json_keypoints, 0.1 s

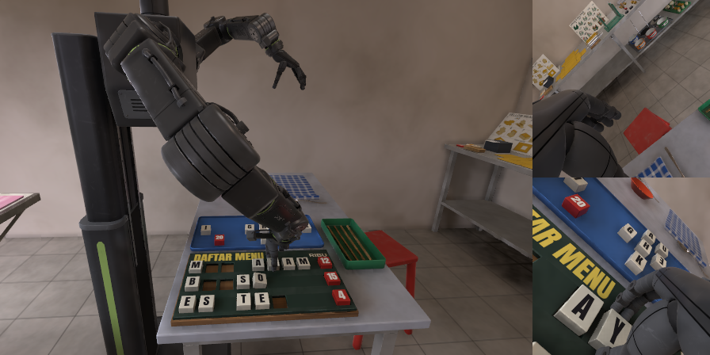R 340 -173 34, -1 0 -100, 0 100 0, 34, tips 13 13 105, 21 61 106, 6 60 106, -9 35 47, -18 35 43. L 429 202 470, 0 0 -100, -100 0 0, 81, tips 13 10 103, 18 -89 104, 3 -90 105, -11 -90 102, -24 -88 86. Base. Camera 241 -796 482, 11 94 -32, 99 -11 3
{"right": {"points": [340.9, -172.8, 154.4, 340.1, -200.1, 34.4, 340.3, -145.6, 34.4], "thumb": [13.0, 13.4, 104.8], "index": [20.5, 60.5, 105.9], "middle": [5.7, 60.3, 106.0], "ring": [-8.8, 35.4, 46.9], "little": [-18.4, 35.3, 42.8]}, "left": {"points": [429.4, 201.8, 590.2, 378.8, 201.7, 470.3, 479.4, 201.8, 470.1], "thumb": [12.6, 10.4, 103.3], "index": [17.7, -89.1, 104.2], "middle": [3.3, -89.6, 105.2], "ring": [-10.5, -90.1, 102.1], "little": [-23.7, -87.9, 85.7]}, "base": [0.0, 0.0, 0.000]}

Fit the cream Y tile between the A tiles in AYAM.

{"right": {"points": [341.1, -171.2, 167.5, 340.3, -200.2, 47.6, 340.5, -142.3, 47.5], "thumb": [13.0, 11.9, 104.8], "index": [20.5, 63.5, 105.9], "middle": [5.6, 62.8, 106.0], "ring": [-8.5, 35.2, 47.1], "little": [-18.1, 35.3, 42.6]}, "left": {"points": [429.4, 201.8, 590.2, 378.9, 201.8, 470.2, 479.5, 201.9, 470.1]}}
